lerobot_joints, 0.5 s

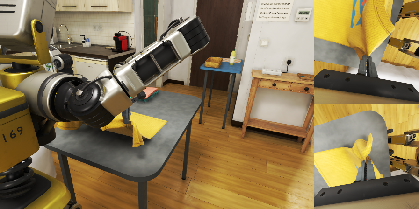R joints 130 37 -129 132 -73 61 -9, 310 -138 161, 0 0 -100, -100 1 0, 4. L joints 131 42 -129 136 -75 64 -10, 299 156 164, 1 0 -100, -100 0 -1, 4. Torso joints 379. Base. Camera -270 -531 545, 83 37 -41, 42 -91 2
{"right_j1.pos": 130.0, "right_j2.pos": 36.7, "right_j3.pos": -128.6, "right_j4.pos": 132.2, "right_j5.pos": -72.5, "right_j6.pos": 61.3, "right_j7.pos": -9.2, "right_grip.pos": 3, "left_j1.pos": 130.9, "left_j2.pos": 42.0, "left_j3.pos": -128.8, "left_j4.pos": 135.8, "left_j5.pos": -74.6, "left_j6.pos": 63.7, "left_j7.pos": -10.2, "left_grip.pos": 4, "t1.pos": 378.6, "forward.pos": 0.0, "left.pos": 0.0, "turn_left.pos": 0.0}

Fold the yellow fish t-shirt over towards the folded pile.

{"right_j1.pos": 131.7, "right_j2.pos": 37.8, "right_j3.pos": -127.1, "right_j4.pos": 132.2, "right_j5.pos": -70.0, "right_j6.pos": 63.4, "right_j7.pos": -10.5, "right_grip.pos": 0, "left_j1.pos": 132.6, "left_j2.pos": 42.5, "left_j3.pos": -126.9, "left_j4.pos": 135.5, "left_j5.pos": -71.5, "left_j6.pos": 65.8, "left_j7.pos": -11.3, "left_grip.pos": 3, "t1.pos": 378.6, "forward.pos": 0.0, "left.pos": 0.0, "turn_left.pos": 0.0}
